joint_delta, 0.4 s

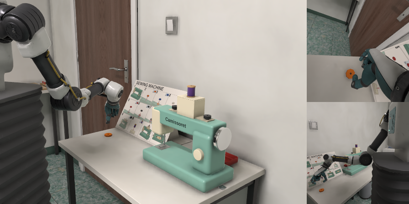R joints 28 3 69 26 -66 -28, 572 -178 74, -6 12 -99, 90 44 0, 34, tips 16 13 110, 15 81 111, 6 43 74, -10 40 66, -22 39 59. Torso joints 400. Base. Camera -773 -856 559, 93 29 -24, 30 -95 1

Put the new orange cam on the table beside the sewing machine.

R508505412531571448501t500500500i500500500m500500499r501500500l500500500 B500500500
